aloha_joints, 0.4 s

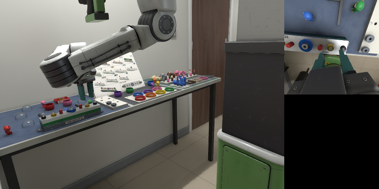R joints -88 71 88 113 -73 -99 -46, 668 196 905, 0 0 -100, 39 -92 0, 43. Torso joints 407. Base. Camera -297 473 1171, 82 -51 -27, -54 -84 -7
[-1.541, 1.239, 1.535, 1.968, -1.279, -1.727, -0.800, 0.46, 0.407, 0.000, 0.000, 0.000]

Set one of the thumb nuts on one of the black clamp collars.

[-1.373, 1.094, 1.460, 2.071, -1.194, -1.878, -1.795, 0.46, 0.407, 0.000, 0.000, 0.000]
